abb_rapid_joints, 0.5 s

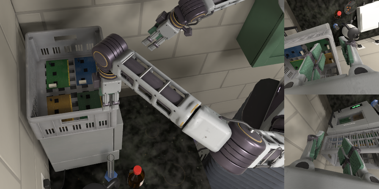R joints 135 -2 -112 68 -66 73 -123, 628 147 639, 49 6 -87, -14 99 -1, 50. L joints -32 139 33 69 -51 95 -127, 616 451 628, 2 2 -100, -71 70 0, 50. Torso joints 506. Camera 311 876 1467, 22 -50 -84, -85 -52 8
T_ROB_R: MoveAbsJ [134.8,-2.5,-111.5,68.0,-65.8,72.8,-122.9], vmax, fine, tool0;
T_ROB_R: g_MoveTo 50.0;
T_ROB_L: MoveAbsJ [-31.9,139.1,32.8,68.5,-50.9,94.6,-126.5], vmax, fine, tool0;
T_ROB_L: g_MoveTo 49.8;
Set_torso [506.5];

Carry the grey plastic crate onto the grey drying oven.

T_ROB_R: MoveAbsJ [134.7,-2.6,-111.5,67.7,-65.8,72.8,-123.0], vmax, fine, tool0;
T_ROB_L: MoveAbsJ [-27.5,139.5,33.4,71.4,-49.5,97.9,-123.7], vmax, fine, tool0;
